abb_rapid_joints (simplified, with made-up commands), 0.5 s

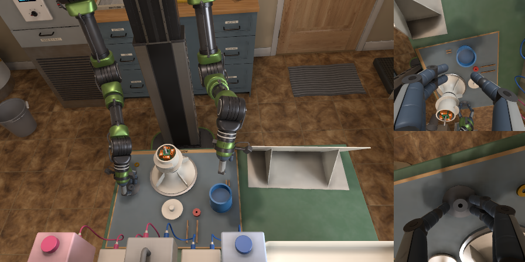R joints -13 2 78 -22 -44 -145, 522 -153 833, 0 0 -100, -98 19 0, 36, tips 0 -27 146, 12 26 147, -12 26 146. L joints 9 13 106 18 -83 155, 582 266 1084, 0 0 -100, 94 -33 0, 42, tips 0 30 145, 12 -29 147, -12 -29 147. Torso joints 788. Base. Camera 1101 234 1983, -60 -6 -80, 2 100 -9
T_ROB_R: MoveAbsJ [-12.5,1.8,77.7,-22.0,-44.0,-145.2], v10, fine, tool0;
T_ROB_R: g_MoveTo 35.7;
T_ROB_R: Set_thumb [0.0,-26.6,145.6];
T_ROB_R: Set_index [11.5,26.2,146.7];
T_ROB_R: Set_middle [-11.5,26.3,146.4];
T_ROB_L: MoveAbsJ [9.1,13.0,106.4,18.1,-83.2,155.4], v10, fine, tool0;
T_ROB_L: g_MoveTo 41.8;
T_ROB_L: Set_thumb [0.0,29.9,145.5];
T_ROB_L: Set_index [11.5,-28.8,147.0];
T_ROB_L: Set_middle [-11.5,-29.1,147.1];
Set_torso [788.2];
Set_base [0.0,0.0,0.0];

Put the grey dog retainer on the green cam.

T_ROB_R: MoveAbsJ [-12.5,1.9,77.3,-22.1,-43.7,-145.1], v10, fine, tool0;
T_ROB_R: g_MoveTo 15.0;
T_ROB_R: Set_thumb [0.0,-14.7,145.4];
T_ROB_R: Set_index [11.5,14.2,146.5];
T_ROB_R: Set_middle [-11.5,15.3,146.4];
T_ROB_L: MoveAbsJ [9.1,13.0,106.3,18.0,-83.2,155.4], v10, fine, tool0;
T_ROB_L: g_MoveTo 41.6;
T_ROB_L: Set_thumb [0.0,29.7,145.4];
T_ROB_L: Set_index [11.5,-28.9,147.0];
T_ROB_L: Set_middle [-11.5,-29.2,147.0];
Set_base [-0.1,0.2,0.0];
